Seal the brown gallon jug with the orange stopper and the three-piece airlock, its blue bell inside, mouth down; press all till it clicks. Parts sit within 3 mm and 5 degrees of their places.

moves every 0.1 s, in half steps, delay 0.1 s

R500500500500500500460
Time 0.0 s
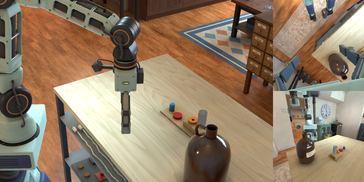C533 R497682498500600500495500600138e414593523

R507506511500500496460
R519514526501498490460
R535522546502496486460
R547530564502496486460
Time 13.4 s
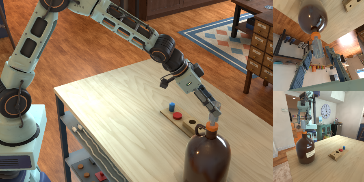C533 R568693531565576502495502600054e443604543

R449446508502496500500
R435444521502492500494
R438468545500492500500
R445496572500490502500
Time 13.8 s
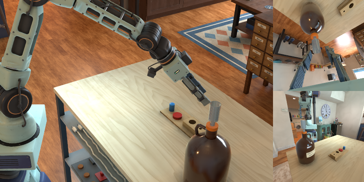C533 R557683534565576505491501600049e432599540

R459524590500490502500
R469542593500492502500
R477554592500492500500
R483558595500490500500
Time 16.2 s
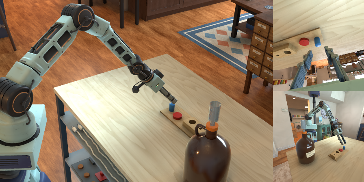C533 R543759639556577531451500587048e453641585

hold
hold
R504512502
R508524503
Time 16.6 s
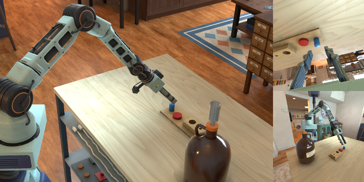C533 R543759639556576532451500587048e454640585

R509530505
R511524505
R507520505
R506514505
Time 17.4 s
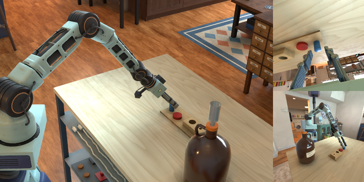C533 R546766640556576532451500587046e457647586

R500500500500500500460
R500500500500500500464
R500500500
hold
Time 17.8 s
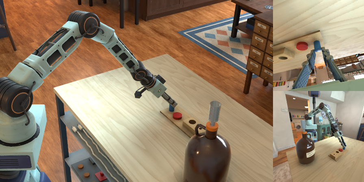C533 R546766640556576532451500587025e457647586

hold
hold
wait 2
R502478496500502500500
R503454490500506500500
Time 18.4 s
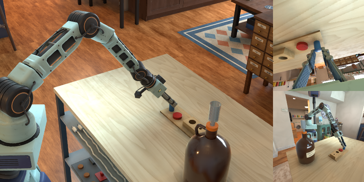C533 R546765640556576531451500587024e457646586

R507432471500510500500
R509420453500510500500
R513414441500510502500
R516412435500510502500
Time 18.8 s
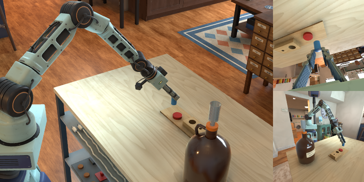C533 R548748631558576528457499590024e451634582

R516414433498510500500
R516414431498510500500
R516414431500510502500e469450470
R516414429500508500500e469454470
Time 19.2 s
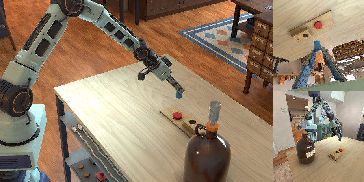C533 R551729616560577524464500593024e445621574

R516418427500508500500e471458469
R517420425498510500500e473462469
R519420426498510500500e475466469
R519422424500510500500e477470469
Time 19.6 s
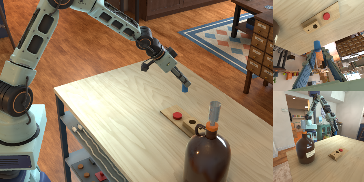C533 R555711600561577520469500595024e439612567

R517424421500510500500
R517426419500510502500
R519428420500508502500
R520430418500508500500
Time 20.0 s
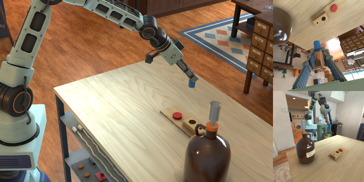C533 R559694583562577516476499597024e435606558

R520434414498510500500
R520436412498510500500
R521444408500510500500
R521448406500508500500
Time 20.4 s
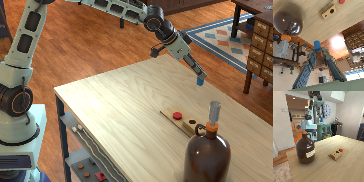C533 R562682566563577512482500598024e434603553

R523456402500508500500
R524468400500510500500e515500478
R523484404500510500500e518502482
R520496414498508498500e520504484
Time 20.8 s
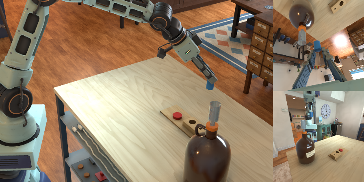C533 R568673542563577507489499599024e438602545

R514504435498508498500
R509508459500508500500
R504506482500506500500
hold
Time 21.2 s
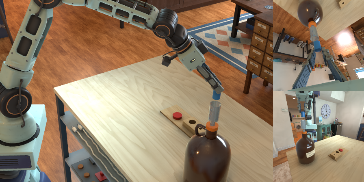C533 R570674532564577504494499600024e440603543

hold
hold
R500512498
R498526496
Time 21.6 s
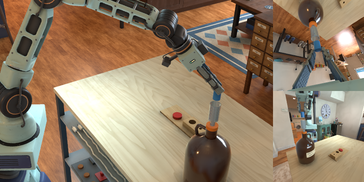C533 R570675532564577504495500600024e440603543

R498534496
R500534500
R500534502
R500532500
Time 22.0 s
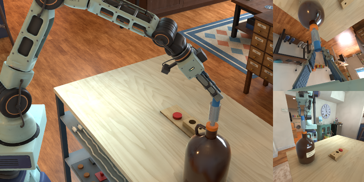C533 R570682531564577504495500600024e442603543

R500522500
R500512500
hold
hold
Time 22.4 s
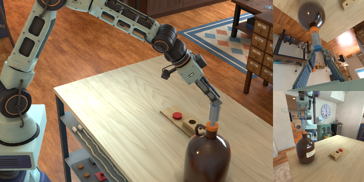C533 R570686531564577504495500600024e443604543

hold
R500500500500500500517
hold
hold
hold
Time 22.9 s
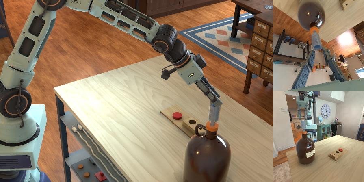C533 R570686531564577504495500600041e443604543

hold
hold
R492492503500498500523
R479480508500496500500
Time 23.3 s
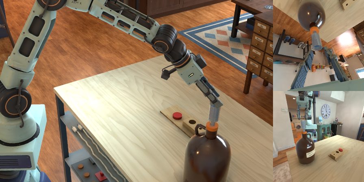C533 R570686531564577504494500600042e442604543

R469474529500494500500
R463478562500492500500
R464492588500492500500
R469506597500492500500
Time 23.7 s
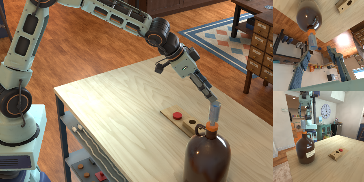C533 R563681541564577507489500599065e433600543

R475516598500492502500
R478526600500492502500e487508539
R480532600500492500500e491510543
R480536600500492500500
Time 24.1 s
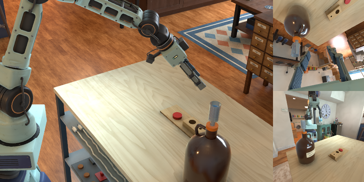C533 R557684560563577510484500599065e431601548

R483540595500492500500
R485548593500492500500
R485554591500492500500
R486558589500492500500
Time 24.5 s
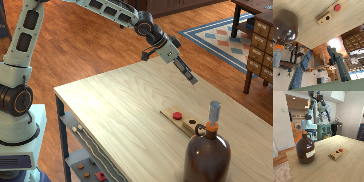C533 R554694581562577513479500598065e431604558

R488562585502492498500
R489566581502492498500
R489572575500492500500
R490578571500492500500
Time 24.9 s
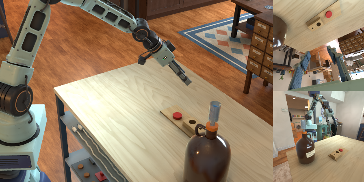C533 R551707600562577517473500596065e434610568

R492582566500492500500
R493586558500490500500
R492592551502490500500
R495594544502492500500
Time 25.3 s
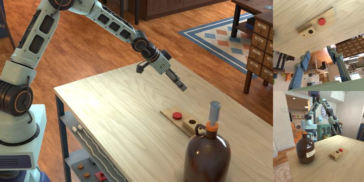C533 R549728616560577521467501594065e442622578

R496600536500492500500
R497600530500492500500
R496598520500490500500
R499590512502490498500
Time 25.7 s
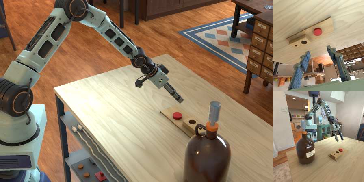C533 R548747623559577524462501593065e450631581

R499572506502492500500
R500550502500492500500
R500528500500492500500
R500512498
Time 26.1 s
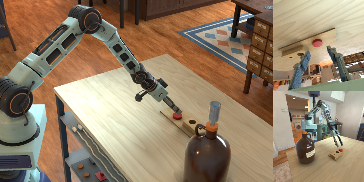C533 R547763625558577527457501590065e460640579

hold
hold
hold
R506512503
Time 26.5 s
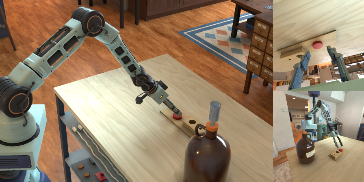C533 R548765625557577529455500589065e462641578

R511524505
R513530508
R513528508
R509522505
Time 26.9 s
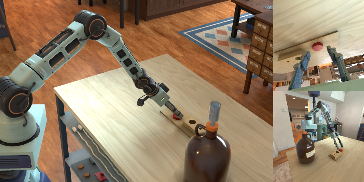C533 R550770627557577529455500589065e465647579

R506518503
R504508502
hold
hold
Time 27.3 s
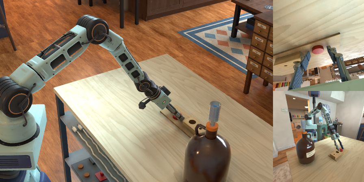C533 R551773627557577529455500589065e466649580

R500500500500500500460
R500500500500500500460
R500500500500500500460
R500500500500500500460
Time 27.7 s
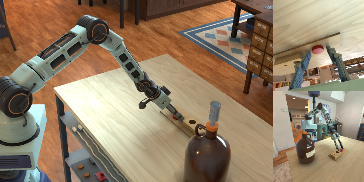C533 R551773627557577529455500589056e466649580

R500500500500500500460
R500500500500500500490
R500500500500500500490
R500500500500500500490
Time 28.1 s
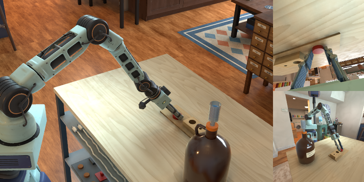C533 R551773627557577529455500589042e466649580

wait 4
R500478496500504500500
R503456490500508500500
R505434474500508500500
R509420459500508500500
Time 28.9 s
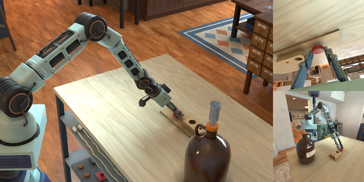C533 R551767626558577527458500591042e462643580

R510412449500508500500
R510414445500508500500
R510416445500508500500
R511414441500510502500
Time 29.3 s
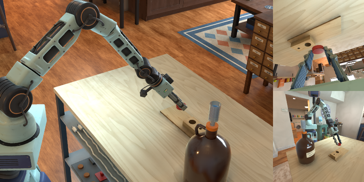C533 R554748614560576524463500593042e456628572

R511414441500510502500
R511416441500508500500
R513418437498508500500
R514420435498508500500
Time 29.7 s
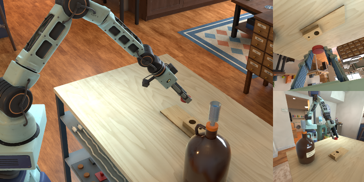C533 R556729601561576520469500595042e449617565

R513418437500508500500e467464476
R514420433500508502500
R514422433500508502500
R514426431500510500500
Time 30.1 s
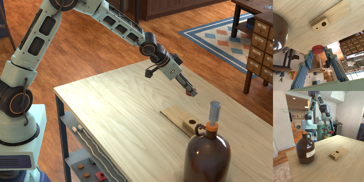C533 R558713589562577517474500596042e444611560

R512428429500510500500
R512426427498508500500
R515430423498508500500
R517434421500508500500
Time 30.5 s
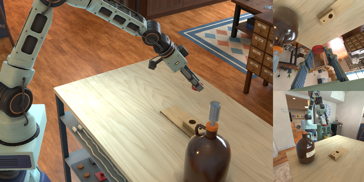C533 R561695571563577513480500598042e438604551

R518440417500508500500
R516444413500508500500
R516452411500508500500
R517464409500508500500
